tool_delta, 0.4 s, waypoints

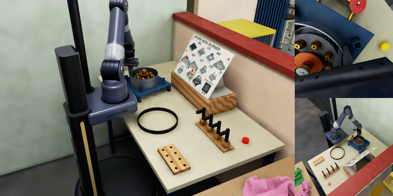R -136 852 1696, 2 100 0, -98 2 22, 1. Base. Camera 965, -1 53 85, 100 2 0

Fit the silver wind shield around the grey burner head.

R500499501500500500513 B500500500
